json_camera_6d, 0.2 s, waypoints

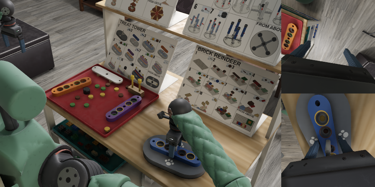R 142 227 1242, -1 80 60, 49 -52 70, 63. L -646 -240 1559, -1 80 61, -86 -32 40, 110. Camera 989, 1 -79 -61
{"right": {"position": [0.142, 0.227, 1.242], "rotation": [-0.869, -0.308, 0.387, 0.494, -0.521, 0.696], "gripper": 0.063}, "left": {"position": [-0.646, -0.240, 1.559], "rotation": [-0.516, 0.515, -0.685, -0.857, -0.321, 0.404], "gripper": 0.110}}

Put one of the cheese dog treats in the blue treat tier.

{"right": {"position": [0.125, 0.207, 1.239], "rotation": [-0.870, -0.307, 0.387, 0.494, -0.520, 0.697], "gripper": 0.063}, "left": {"position": [-0.647, -0.240, 1.558], "rotation": [-0.516, 0.516, -0.684, -0.857, -0.321, 0.404], "gripper": 0.110}}
